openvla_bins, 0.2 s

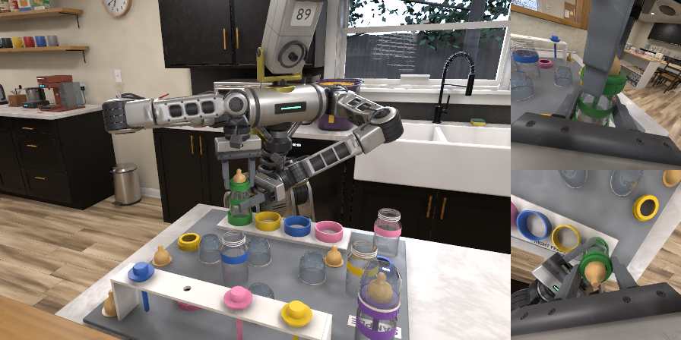R -43 34 875, 1 95 33, -97 9 -22, 54. L -49 84 889, -82 35 -46, -55 -26 79, 54. Base. Camera 450, -2 -94 -33

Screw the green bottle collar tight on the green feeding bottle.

128 128 128 129 206 154 111 128 128 128 128 128 128 113 128 128 128
